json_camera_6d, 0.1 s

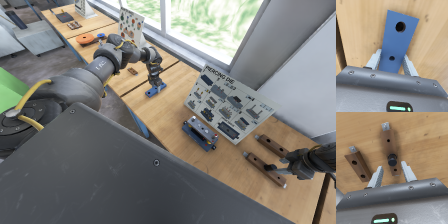R 515 246 509, 0 53 85, -72 59 -36, 50. L -95 -184 894, 0 53 85, 69 61 -38, 56. Base. Camera 677, 0 -53 -85
{"right": {"position": [0.515, 0.246, 0.509], "rotation": [0.689, 0.616, -0.382, -0.725, 0.586, -0.362], "gripper": 0.050}, "left": {"position": [-0.095, -0.184, 0.894], "rotation": [0.721, -0.589, 0.365, 0.693, 0.612, -0.381], "gripper": 0.056}, "base": [0.000, 0.000, 0.000]}

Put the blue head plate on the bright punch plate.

{"right": {"position": [0.515, 0.246, 0.509], "rotation": [0.689, 0.616, -0.382, -0.725, 0.586, -0.361], "gripper": 0.050}, "left": {"position": [-0.095, -0.185, 0.892], "rotation": [0.721, -0.590, 0.364, 0.693, 0.610, -0.384], "gripper": 0.046}, "base": [0.000, 0.000, 0.000]}
